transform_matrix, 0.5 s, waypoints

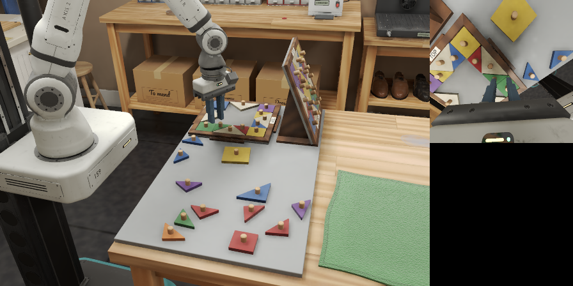R 411 214 966, 0 0 -100, -56 -83 0, 22. Base. Camera 752 -755 1504, -29 80 -52, 95 31 -5
matrix: 0.832 -0.555 0.005 0.411 -0.555 -0.832 -0.001 0.214 0.005 -0.002 -1.000 0.966; gripper: 0.022
base: 0.000 0.000 0.000

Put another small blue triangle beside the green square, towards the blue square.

matrix: 1.000 -0.001 0.000 0.365 -0.001 -1.000 0.002 0.088 0.000 -0.002 -1.000 0.962
